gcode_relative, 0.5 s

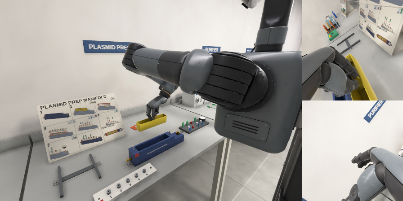R 346 -490 496, 87 49 6, 48 -87 6, 96, tips 17 -13 122, 29 106 124, 6 107 125, -18 107 121. L 509 28 159, 10 4 -99, -16 -99 -5, 0, tips 17 -40 123, 24 -55 125, 6 -55 124, -13 -40 58. Base. Camera -14 536 491, 69 -66 -30, -70 -72 -2

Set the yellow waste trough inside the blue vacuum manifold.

T2 G91 G1 X-71.0 Y66.2 Z15.7 A2.7 B-5.5 C-2.8 S0.0
T2 M100 (ring) 0.0 -1.0 -0.4
